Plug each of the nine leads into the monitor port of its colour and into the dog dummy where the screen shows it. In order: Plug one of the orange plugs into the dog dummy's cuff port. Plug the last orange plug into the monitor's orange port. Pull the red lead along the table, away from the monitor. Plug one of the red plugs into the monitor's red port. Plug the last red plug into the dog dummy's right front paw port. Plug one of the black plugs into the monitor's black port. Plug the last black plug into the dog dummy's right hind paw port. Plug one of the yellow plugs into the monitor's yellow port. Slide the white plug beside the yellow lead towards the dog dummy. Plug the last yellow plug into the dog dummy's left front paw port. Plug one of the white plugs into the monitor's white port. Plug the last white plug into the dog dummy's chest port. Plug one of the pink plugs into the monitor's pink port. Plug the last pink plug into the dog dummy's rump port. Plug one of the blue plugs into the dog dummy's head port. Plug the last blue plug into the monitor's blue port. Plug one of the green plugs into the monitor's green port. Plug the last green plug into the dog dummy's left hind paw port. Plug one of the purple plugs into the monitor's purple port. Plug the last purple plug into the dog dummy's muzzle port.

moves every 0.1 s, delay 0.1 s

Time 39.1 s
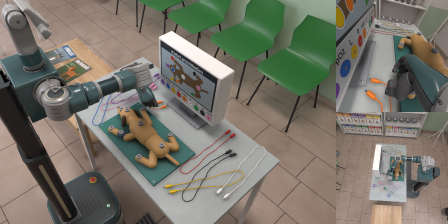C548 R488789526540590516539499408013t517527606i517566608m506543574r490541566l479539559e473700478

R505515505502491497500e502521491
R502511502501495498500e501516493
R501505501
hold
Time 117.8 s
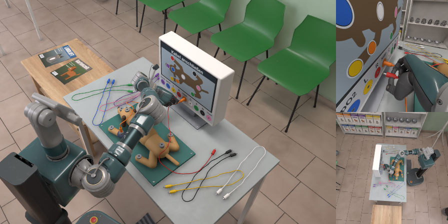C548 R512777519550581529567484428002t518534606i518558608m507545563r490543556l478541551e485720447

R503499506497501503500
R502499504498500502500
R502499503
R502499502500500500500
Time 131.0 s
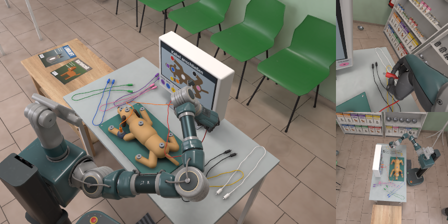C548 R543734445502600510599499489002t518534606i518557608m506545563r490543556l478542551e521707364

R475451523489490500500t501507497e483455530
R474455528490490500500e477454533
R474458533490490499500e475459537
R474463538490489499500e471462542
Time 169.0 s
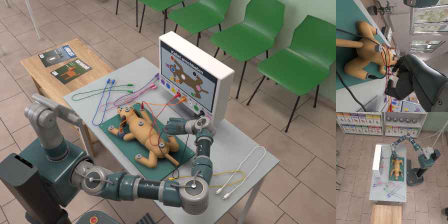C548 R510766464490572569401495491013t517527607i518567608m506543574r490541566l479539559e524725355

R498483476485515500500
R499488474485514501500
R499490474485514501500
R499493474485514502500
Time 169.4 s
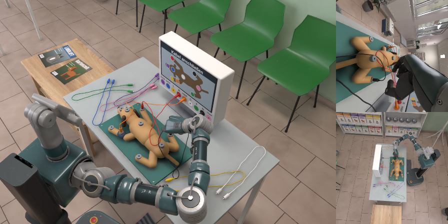C548 R510760454502583556401495510013t517527607i518567608m506543574r490541566l479539559e522725349

R499495473485514502500
R500497472486514503500
R499499473486515504500
R499501473486515505500
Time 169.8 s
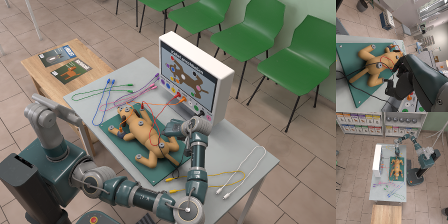C548 R511759441509594534406496534013t517527607i518567608m506543574r490541566l479539559e519730341

R500503473486514506500
R501506474487514506500
R500509475487514507500
R500512476487514507500
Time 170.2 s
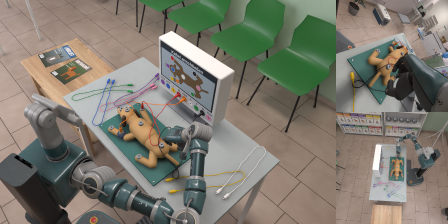C548 R512760431506598516414497551013t517527607i518567608m506543574r490541566l479539559e518734337

R501515477488514508500
R501519480488514509500
R501522483489514509500
R501524487489514509500
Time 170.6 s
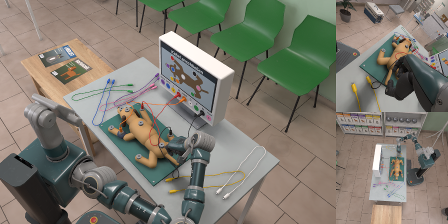C548 R512768420494600497428498570013t517527607i518567608m506543574r490541566l479539559e514742331

R501526489490515510500
R501528491491515511500
R501528491492514511500
R501528492492514512500
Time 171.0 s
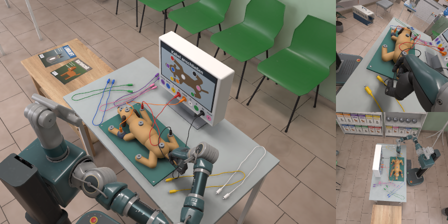C548 R512779415477596486445499583013t517527607i518567608m506543574r490541566l479539559e512744328

R501528493493514512500
R501526493494513511500e496498494
R500523494495511509500e497495495
R500519496497509507500e499495498
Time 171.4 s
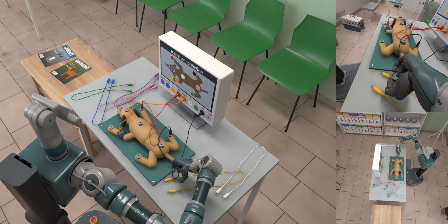C548 R513789412460590483460499592013t517527607i518567608m506543574r490541566l479539559e510745326

R500515497498506505500
R500509498
hold
R498500500
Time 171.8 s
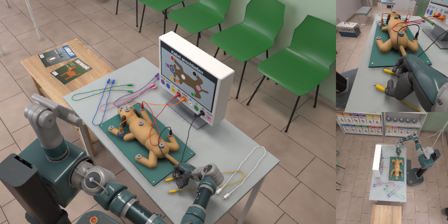C548 R513796411451586484469500595013t517527607i518567608m506543574r490541566l479539559e510743325

hold
R499499500500501500500
R500499503501503497500
R500499507502506493500
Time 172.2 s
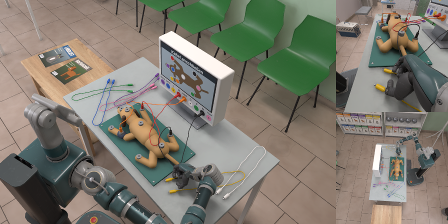C548 R513796411451586484469500595013t517527607i518567608m506543574r490541566l479539559e510743325

R499499510503508491500
R499499510502509490500
R500499510502508491500
R501499510501505494500
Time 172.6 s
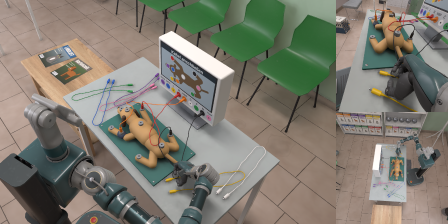C548 R514796415461592492480500598013t517527607i518567608m506543574r490541566l479539559e507745322

R501499507501503497500
hold
hold
hold
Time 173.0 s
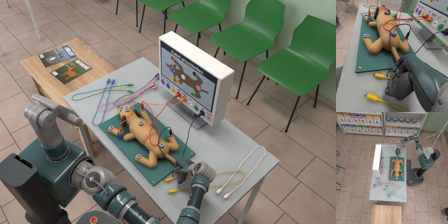C548 R514796418464593494484500599013t517527607i518567608m506543574r490541566l479539559e507744322

R493504499t500499500i500501500
R486509498
R481513496
R480514496
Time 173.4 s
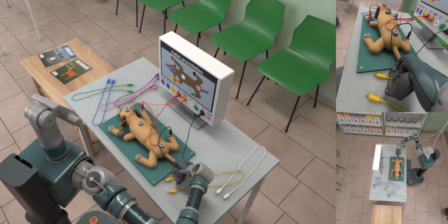C548 R512798417464593495484500599014t517527607i518567608m506543574r490541566l479539559e507745321

R486514497
R493512499
R499509500
R500506499
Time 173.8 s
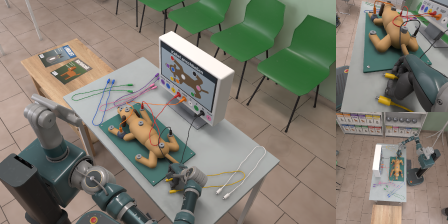C548 R507804416464593495484500599014t517526607i518567608m506543574r490541566l479539559e505745320

R500505497
R500505494i499501501
R499505495
R499506498
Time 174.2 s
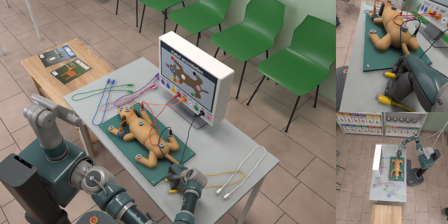C548 R507804416464593496484498599015t517526607i518569607m506543574r490541566l479539559e504745319

R499507499i499498501
R499508499
Ri499498501
hold
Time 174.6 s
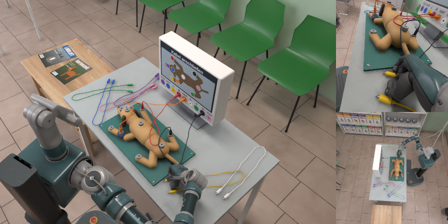C548 R507804416464593497484497599015t517526607i518568607m506543574r490541566l479539559e504745319

hold
R499506498i499498502
R499504498t500503500i499498501
Rt500505500i500495501
Ri501495500
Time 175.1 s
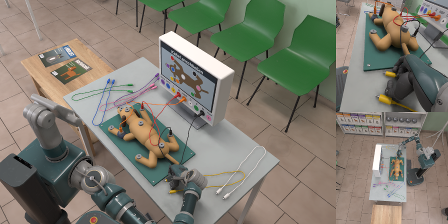C548 R507804416464593497484497599014t517527607i517568608m506543574r490541566l479539559e504745319

hold
Ri501494500
Rt500501500
Rt500501500
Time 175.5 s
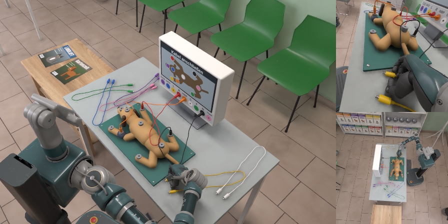C548 R507804416464593497484498599009t517531607i518566609m506543574r490541566l479539559e504745319

Rt500502500i500494499
Rt500502500i500494499
Rt500502500i500494499
Rt500502500i500494500
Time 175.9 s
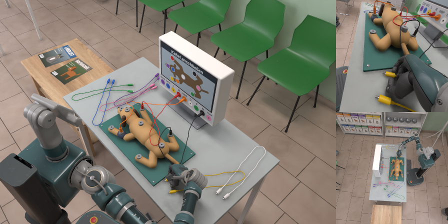C548 R507804416464593496484498599005t517533607i518563608m506543574r490541566l479539559e504745319

R498504499498500500500i500495500
Rt500500499i500498499r500500499
R498501500t501507496i502492496m500500498r500500497l500501498
Rt502513492i503487493m500500497l501500497
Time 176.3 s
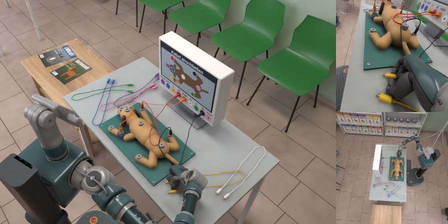C548 R507805415464593495485499599003t517533607i518559608m506543574r490541566l479539559e504745319

Rt502515492i503486493m500500497r500500497l501501497
Rm500500497r500500497l501501498
Rt502516492m500500497l501501498
Ri503487492m500500497r500500497l500500498
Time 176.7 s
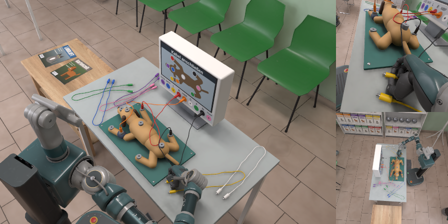C548 R507805415464593495484500599001t517534606i518557607m506543570r490541562l479540556e505745319

Rm500500497l500500498
Ri503486492m500500497r500501497l500500498
hold
R499496500m500500497r500501497l500501498
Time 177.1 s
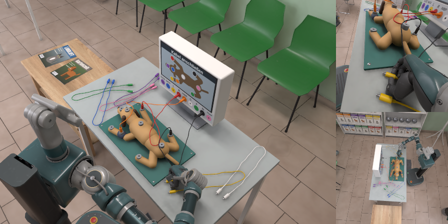C548 R507805415464593495484500599001t518535606i518557608m506544566r490541559l479540553e505745319

R499491500
R500485502
R501478504m500501499r499501499l500501499
R503465506
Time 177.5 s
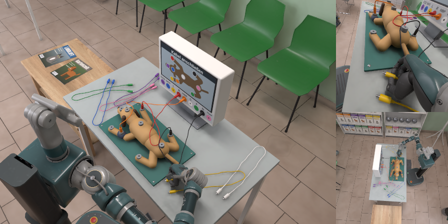C548 R507801416464593494484500599001t518535606i518557608m506544564r490542557l478541552e505745319

R504452506500500501500
R503444506
R502443505
R502446504500497498500e509499511
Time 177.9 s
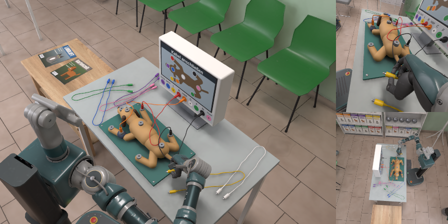C548 R509781418464593495484499599001t518535606i518557608m506544563r489542556l478542551e506743321

R503450504500494495500
R505461506500490491500
R506475508499486489500
R507485509499484488500
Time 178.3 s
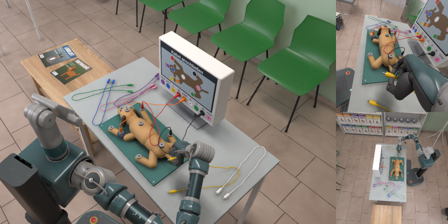C548 R511763420473596492474501597001t518535606i518557608m506544563r489542556l478542551e512740328

R507489510499484488500
R507491511499484488500
R507493511499484488500
R507494512500484488500
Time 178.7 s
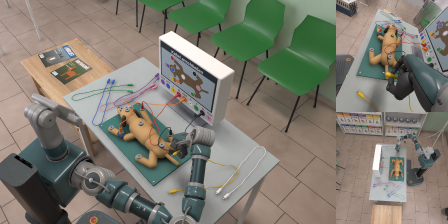C548 R515758424493599486454509588001t518535606i518557608m506544563r489542556l478542551e518734337

R507495512500484489500
R506495513499484489500
R506496513499484489500
R506496514499483489500
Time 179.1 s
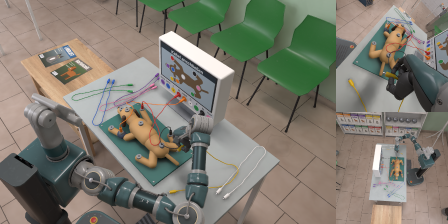C548 R519756429512598486437518575001t518535606i518557608m506544563r489542556l478542551e521730346

R506496514498483490500
R505496515498483490500
R504496515498483490500
R504496516498483490500
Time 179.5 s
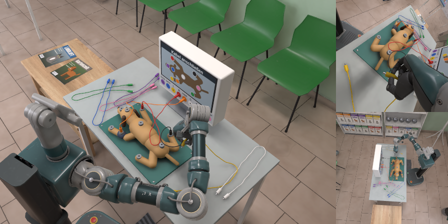C548 R523755435527595488425529560001t518535606i518557608m506544563r489542556l478542551e523726353

R504497516498483491500
R504497517498483491500e502488521
R503497517497482491500
R502496517497482491500
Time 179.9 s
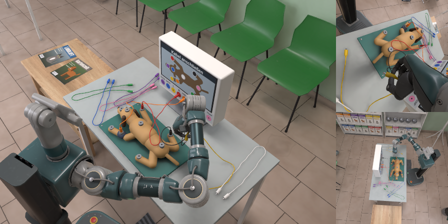C548 R526754443544590494417543537001t518535606i518557608m506544563r489542556l478542551e525720364

R501497518497482492500
R501497518497483492500
R501497518496483492500
R500497518496482492500
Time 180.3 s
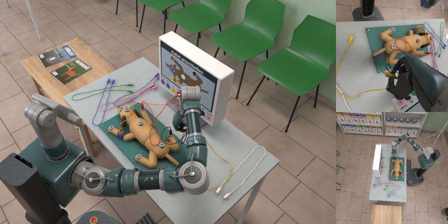C548 R527752450553585502416552516001t518535606i518557608m506544563r489542556l478542551e525718371

R499497519495482493500
R498498519495482493500
R498498519495482493500
R497498519495482493500
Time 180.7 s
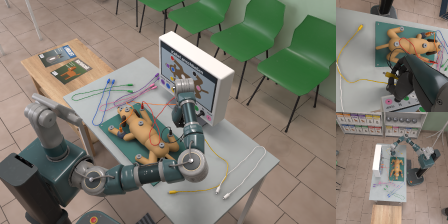C548 R528751459561578512423562487001t518535606i518557608m506544563r489542556l478542551e524714384

R497497519495483493500
R496498519495483493500
R495498520494482494500e493491521
R494498520494482494500
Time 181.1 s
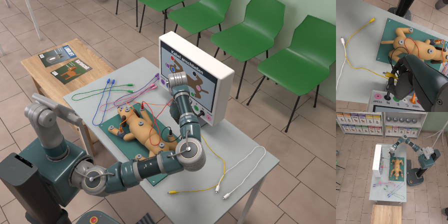C548 R527751468564574522435567465001t518535606i518557608m506544563r489542556l478542551e521712393

R494497520494483494500
R493498519493483494500
R493498520492482494500e490491522
R491498520492482494500e488486521
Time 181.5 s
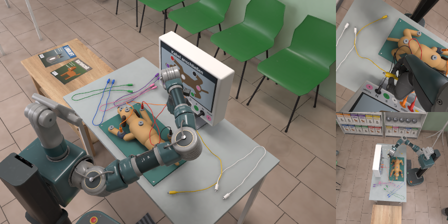C548 R525750477563571531453567443001t518535606i518557608m506544563r489542556l478542551e518708402

R491498520493483494500e487487521
R490498519492483494500e487490521
R490499519492483494500e485488521
R489499520492483495500e484488521
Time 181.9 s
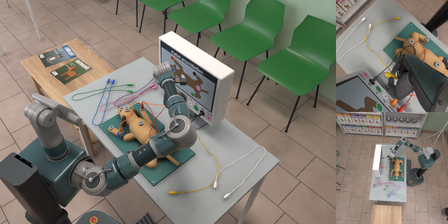C548 R522750484561570538472564428001t518535606i518557608m506544563r489542556l478542551e514704408

R488499519491484495500
R487499519491484495500
R486500519491484495500
R486500519490484494500
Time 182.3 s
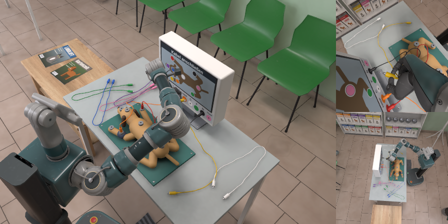C548 R517749494556571544498554416001t518535606i518557608m506544563r489542556l478542551e506700419

R485500519490484494500
R484500519490484495500
R484501518489484495500
R483502518489484495500e477493520
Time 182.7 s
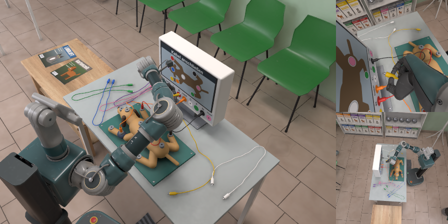C548 R511750501552573545519542411001t518535606i518557608m506544563r489542556l478542551e501700426

R483502518489485494500e474492520
R482501518489485494500e476497520
R481503518488485495500e479503520
R481505518488486495500
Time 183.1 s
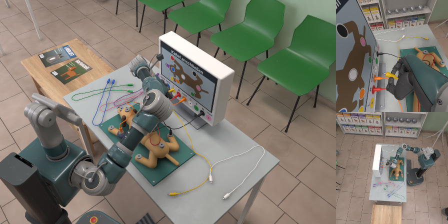C548 R505751509548576544541525412001t518535606i518557608m506544563r489542556l478542551e491698433

R481506518488486494500
R481509518488486494500
R483513519488486495500
R494525520491490496500e486525520
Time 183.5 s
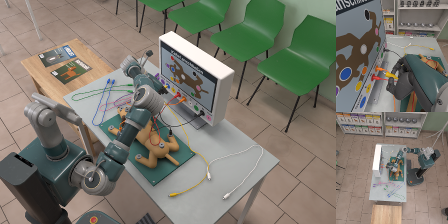C548 R496755517545580539562503421001t518535606i518557608m506544563r489542556l478542551e480701443

R507536521495494497500
R515541518497497499500
R516537514499499499500e500536512
R513529509e502533509
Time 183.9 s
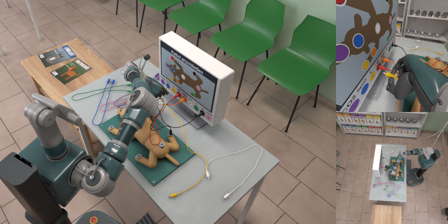C548 R500769525544582536568495427001t518535606i518557608m506544563r489542556l478542551e478715450

R510523506e502528506
R505512503
hold
R499499499
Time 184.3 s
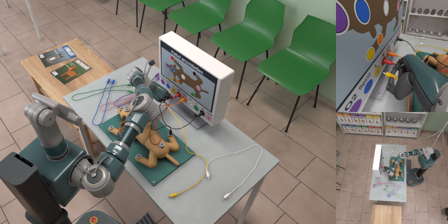C548 R504778528545582536568495427001t518535606i518557608m506544563r489542556l478542551e479722451

hold
hold
R501498502498500502500
R503497505496500504500
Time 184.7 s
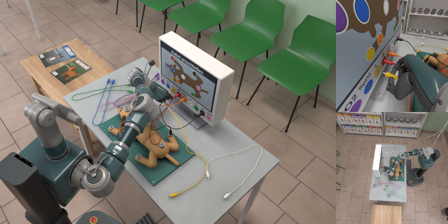C548 R504778528545582536568495427001t518535606i518557608m506544563r489542556l478542551e479722451

R504498505496500504500e493512506
R503499504e495512505
R503499502e498510503
R502499502500500500500e497510503
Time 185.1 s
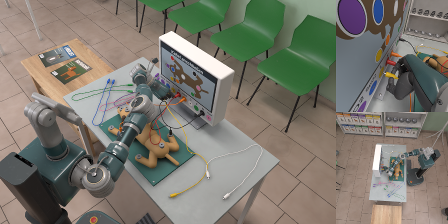C548 R506777530541585532568495427001t518535606i518557608m506544563r489542556l478542551e477725453

R502500502e496509503
R501499502e496507502
R500497503e495507503
R499495503e494506504
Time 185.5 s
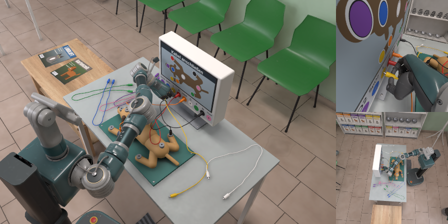C548 R506777531541586532568495427001t518535606i518557608m506544563r489542556l478542551e476727453

R499495503e494504504
R500496503501500499500e495506504
R500498503
hold
